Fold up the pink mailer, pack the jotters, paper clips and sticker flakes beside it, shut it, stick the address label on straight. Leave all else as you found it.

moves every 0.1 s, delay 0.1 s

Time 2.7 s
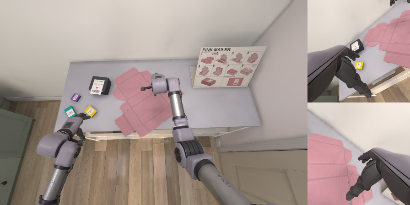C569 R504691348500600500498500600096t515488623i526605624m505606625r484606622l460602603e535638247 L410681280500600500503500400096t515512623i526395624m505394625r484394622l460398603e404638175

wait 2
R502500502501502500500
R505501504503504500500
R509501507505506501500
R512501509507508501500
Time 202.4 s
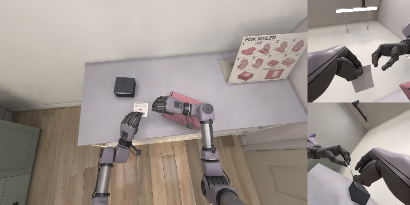C569 R505666300420559512442419509014t515532624i522561625m505561626r488562621l469563610e562653216 L485666292544518588501598479000t515457623i521447625m505446625r489451621l471450610e449649174

hold
B500500499
B502497491
L500500500 B505491477
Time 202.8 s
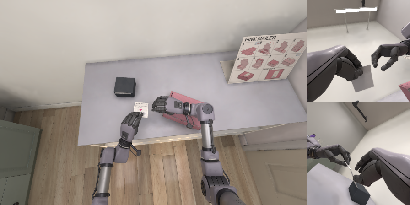C569 R505666300420559512442419509014t515532624i522561625m505561626r488562621l469563610e562653216 L485666292544518588500598479000t515457623i521447625m505446625r489451621l471450610e449650175

B509485460
B512480445
Lt503489496m500506497 B514476435
B514473429
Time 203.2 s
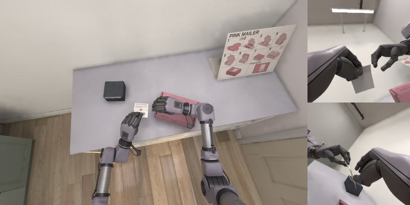C569 R505666300420559512442419509014t515532624i522561625m505561626r488562621l469563610e564653215 L485666292544518588500598479000t515457623i521447625m505446625r489451621l471450610e450650177

B514473428
B514474430
B513477438
B510482450
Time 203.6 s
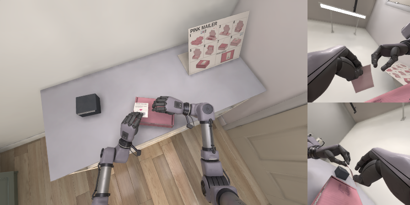C569 R505666300420559512442419509014t515532624i522561625m505561626r488562621l469563610e563653215 L485666293544518588501598479000t515458623i521447625m505447625r489451621l471450610e449650176

B507487464
B504493481
hold
hold
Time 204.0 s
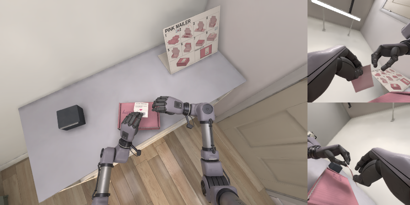C569 R505666300420559512442419509014t515532624i522561625m505561626r488562621l469563610e562653216 L485666293544518588501598479000t515458623i521447625m505447625r489451621l471450610e449650174

hold
hold
hold
L502511502500498498500
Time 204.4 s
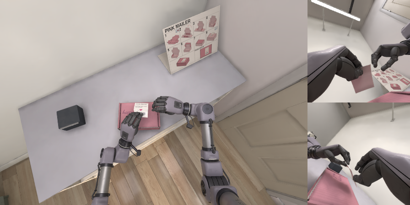C569 R505666300420559512442419509014t515532624i522561625m505561626r488562621l469563610e562653216 L485666292544518588500598479000t515458623i521447625m505447625r489451621l471450610e449650174

R499501502 L503522504500495497500
R498508511 L504526501498496497500
R497514520 L503524497495498498500
R495517525500501500500 L500522493490499499500
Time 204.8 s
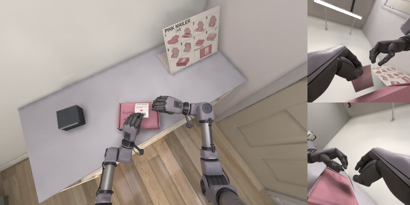C569 R504668303420559512442419509014t515532624i522561625m505561626r488562621l469563610e561652220 L486675293541519589505597477000t515458623i521447625m505447625r489451621l471450610e451650178

R493517523 L500519492487499500500t502490496i499510496
R485513514 L500512494490500500500
R476508505
R471505501
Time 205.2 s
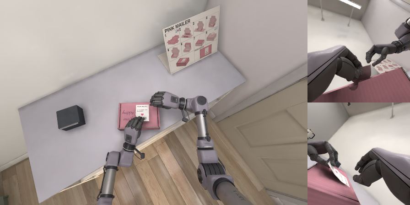C569 R499674311420559512442419509014t515532624i522561625m505561626r488562621l469563610e555650228 L486682290540530586506593464000t515458623i521448625m505447625r489451621l471450610e452649174

R470507500
R472512499
R474516499
R484511499
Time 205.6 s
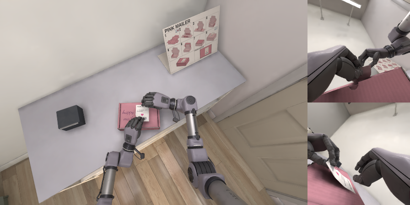C569 R487678311420559512442419509014t515532624i522561625m505561626r488562621l469563610e546649229 L486682290540531586506593464000t515458623i521448625m505447625r489451621l471450610e452649174

hold
hold
hold
hold
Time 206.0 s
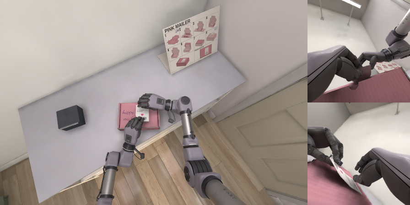C569 R485680311420559512442419509014t515532624i522561625m505561626r488562621l469563610e545649229 L486682290540531586506593464000t515458623i521448625m505447625r489451621l471450610e452649174

hold
L500500499
hold
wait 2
R501508501 Lt501495498i500505498m500502499
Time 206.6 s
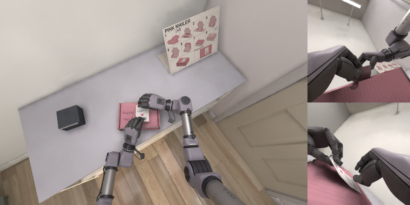C569 R485680311420559512442419509014t515532624i522561625m505561626r488562621l469563610e545649229 L486682290540531586506593464000t515458623i521448625m505447625r489451621l471450610e452649174

R501516500 Lt500501500i500501500m500501500
R501518499 Li500499500m500499500r500499500l500499500
R501516497 Li500499500
R500513497t499492502 L499500500t500501500i500499500m500498500r500498500l500498500
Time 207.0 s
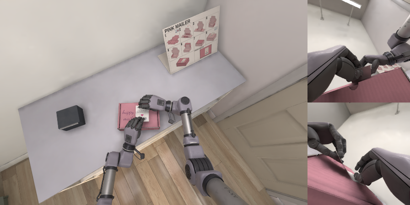C569 R485685311420558513442419509005t516541622i522561625m505561626r488562621l469563610e546648231 L486682290540531586506593464000t515460623i521447625m505446625r489451621l471450610e452649174

R498509497t498486504 L499499500i500499500m500498500r500498500l500498500
Rt498482505 Lt500506500i500495500m500495500r499494500l499495500
Rt498479505 L500498499t500512501i501490500m500491500r499488501l498490500
Rt498476506 Lt501515501i501490500m500491500r499490500l497488500
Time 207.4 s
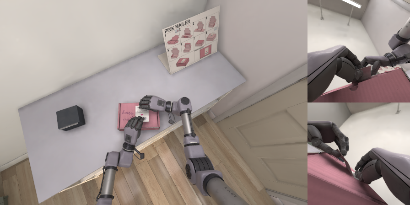C569 R486686311420559513442419509001t516546621i522561625m505561626r488562621l469563610e547648231 L486681290540531586506593464009t514465623i521441625m505441625r488444621l470444610e452649174

Rt498473506 L500498499t501514500r499490501l498492500
Rt498470506 Lt502510500i500497500l499494500
Rt497468505
Rt497466505
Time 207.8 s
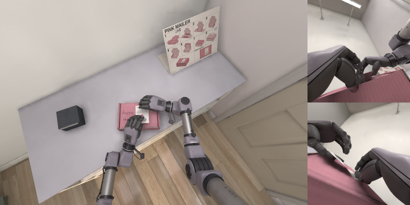C569 R486686311420559513442419509003t517544621i522561625m505561626r488562621l469563610e547648231 L486681291540531586506593464027t514477623i522435625m505435625r488434622l468434610e452649173

Rt496464505 Lt502502501
Rt496463505 L500501498
Rt496461504 Lt501500501
Rt495459504
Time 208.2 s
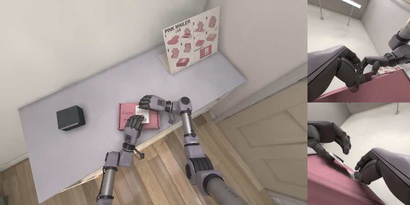C569 R485685311420558513442419509005t517542622i522561625m505561626r488562621l469563610e547648231 L486681290540531586505593464027t515477624i522435625m505435625r488434622l468433610e452649173

Rt495459503 Lt501499501
hold
L500500498t501498500
Rt495460503 L500500496t501498500
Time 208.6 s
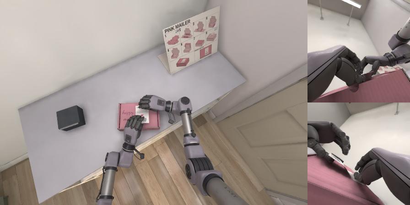C569 R485685311420558513443419509006t517540622i522561625m505561626r488562621l469563610e547648231 L486681290540531586506593464026t515476625i522435625m505435625r488434622l468433610e452649173

Rt495460503 L500500493t501498500
Rt495459503 L500500492t501498500
Rt494459503 L500500490t501497499
L500500488t502496499
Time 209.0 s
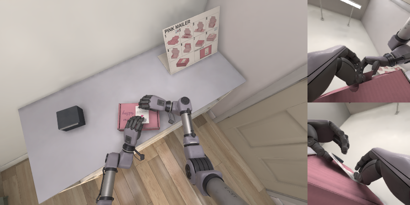C569 R485685311420558513442419509006t518540622i522561625m505561626r488562621l469563610e547648231 L486681289540530586506593465026t514476625i522435625m505435625r488434622l468433610e452649172

Rt492459503 L500501486
L500501483t503496499
Rt489458502 L500500483
L500500491t500499500
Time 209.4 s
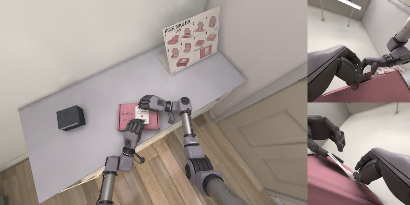C569 R485685311420558512443419509006t518540623i522561625m505561626r488562621l469563610e547648231 L486681284540531586506593464022t516472624i522435625m505435625r488434622l468433610e452648169

Rt490458502 Lt499500500
hold
R500512498t489458502
hold
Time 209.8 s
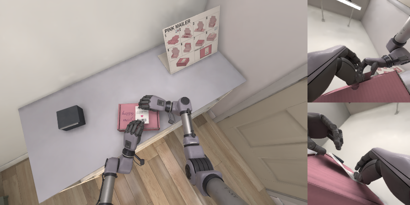C569 R485685310420558512443419509006t518541622i522561625m505561626r488562621l469563610e547648231 L486681283540531586506593464022t515472624i522435625m505435625r488434622l468433610e452647168

hold
Rt489458502 L495488498r500501500l500502500
L490476496t500497500i500503500m500503500r500504500l501504500
Rt490458502 L488472496500504501500t500496499i500502500m500501500
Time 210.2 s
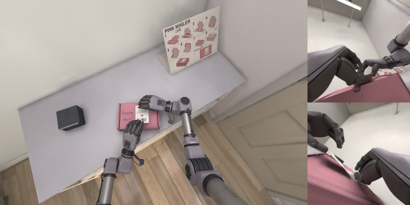C569 R485685311420558512443419509006t515541622i522561625m505561626r488562621l469563610e547648231 L484676283540531586506593464021t515471624i522435625m505435625r488435622l468435610e451646165

Rt491458502 L491477499499508503500t501482495i499508498m500504499
L495487505499516506500t500499500i500501500m500502500
Rt493458503 L499496508499523508500t500496499i500503499
L500501511499526510500t502485494i499510497m500505498
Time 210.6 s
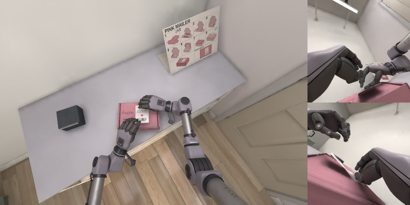C569 R485685311420558513443419509005t515541622i522561625m505561626r488562621l469563610e547648231 L482670284556535575490593464010t515464623i522439624m505438625r488438622l469437610e441646166

Rt494458503 L500503511498526510500t500503501i500499500m500499500
Rt494458502 L500503511498526510500t501494498i500503499m500503499
L501503510498526510500t499512504i500495502m500498502
Rt494459502 L502503510498527510500
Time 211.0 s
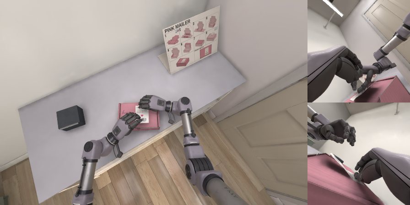C569 R485685311420558513443419509005t516541623i522561625m505561626r488562621l469563610e547648231 L483671288574546550464589471002t516459621i521443624m505440624r488438622l469437610e432650181

Rt494460502 L501503510498526510500
Rt495460502 L501503510498525510500
L501504509498524509500
Rt495461503 L502511505499515505500
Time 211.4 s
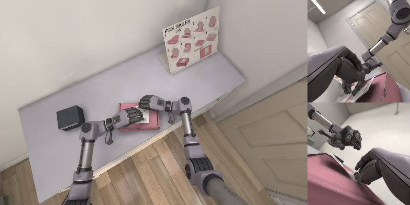C569 R485685311420558513443419509006t516541622i522561625m505561626r488562621l469563610e547648231 L484673291579557521445582486013t515468624i522439625m505439625r488438622l469437610e431652201

L501518500
Rt494461503 L501523496
Rt494460503 L500522497
L500522498500500501500
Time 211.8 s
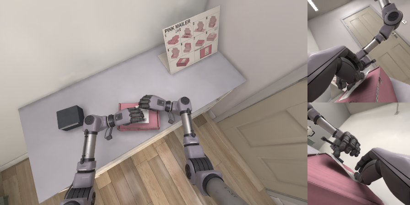C569 R485685311420558513443419509006t516541622i522561625m505561626r488562621l469563610e547648231 L484681291580558516443581488013t515468624i522439625m505439625r488438622l469437610e433652206

R500510496t495459503 L500521497
R500499496 L500513497
R499486495 L501505498t498508502
R500478496t495463502 L500490498t498513504
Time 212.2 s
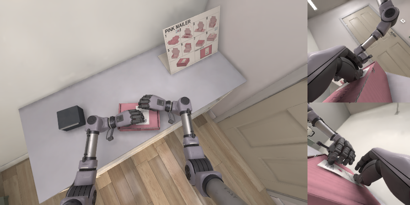C569 R484681310420558513442419509021t514525625i522561625m505561626r488562621l469563610e546649229 L484686291579559516442581489004t516458622i522439625m505439625r488438622l469437610e433652207

R501477495t497474500 L494475499t498514504
R502484490500499500500t499486499 L479470497t499510502
R503494483t501506500 L465475495t500501500
R504500479t503525500 L460481492t501497499
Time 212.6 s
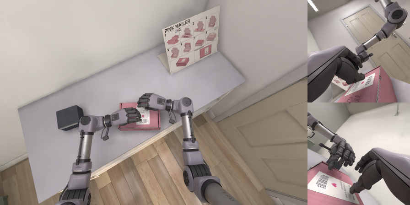C569 R485675308420559512442419509044t511502626i522561625m505561626r488562621l469563610e544650225 L479677290579559516442581488018t514472625i522439625m505439625r488438622l469437610e428652205

R505503480t503527499 L465485493
R503511488t503520498 L480492496500500499500
R502521494
R501526498 L500500500t500499500
